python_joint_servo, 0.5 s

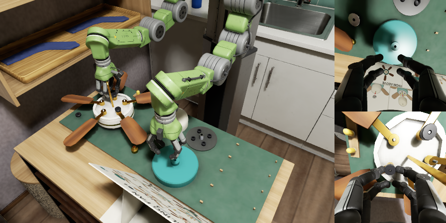R joints -15 1 66 44 123 144 112, 535 -71 109, 0 0 -100, 89 45 0, 21, tips 19 -18 146, 18 18 146, -18 11 144, -18 -11 144. L joints 18 6 63 48 112 157 34, 535 348 139, 0 0 -100, -50 87 0, 31, tips 19 23 146, 18 -24 147, -18 -23 146, -18 24 147. Torso joints 739. Base. Camera 812 760 786, -41 -59 -69, -81 59 -3
right.servo_j([-0.270, 0.015, 1.160, 0.765, 2.145, 2.516, 1.950])
right.gripper.move(0.021)
right.move_thumb(0.019, -0.018, 0.146)
right.move_index(0.018, 0.018, 0.146)
right.move_middle(-0.018, 0.011, 0.144)
right.move_ring(-0.018, -0.011, 0.144)
left.servo_j([0.320, 0.100, 1.092, 0.838, 1.958, 2.737, 0.593])
left.gripper.move(0.031)
left.move_thumb(0.019, 0.023, 0.146)
left.move_index(0.018, -0.024, 0.147)
left.move_middle(-0.018, -0.023, 0.146)
left.move_ring(-0.018, 0.024, 0.147)
torso.move(0.739)
base.move(0.000, 0.000, 0.000)

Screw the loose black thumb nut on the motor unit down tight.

right.servo_j([-0.269, 0.016, 1.160, 0.765, 2.145, 2.515, 1.950])
right.gripper.move(0.001)
right.move_thumb(0.018, 0.020, 0.122)
right.move_index(0.018, -0.032, 0.109)
right.move_middle(-0.018, -0.031, 0.113)
right.move_ring(-0.018, 0.031, 0.112)
left.servo_j([0.319, 0.100, 1.092, 0.838, 1.958, 2.737, 0.593])
left.move_index(0.018, -0.023, 0.147)
left.move_ring(-0.018, 0.024, 0.146)
